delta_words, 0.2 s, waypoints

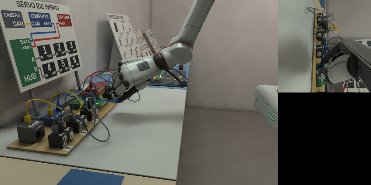R -76 276 893, -53 73 43, -74 -15 -66, 0, tips 31 59 175, 32 87 178, 8 53 98, -14 52 85, -30 52 79. Base. Camera 344, 0 28 96, 100 -1 0

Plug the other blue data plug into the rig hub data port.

R left 6 down 4 away 7 tipnear 4 ccw 9 tipleft 1 open 1t502514495i498486495r500499501l501500500 B500500500
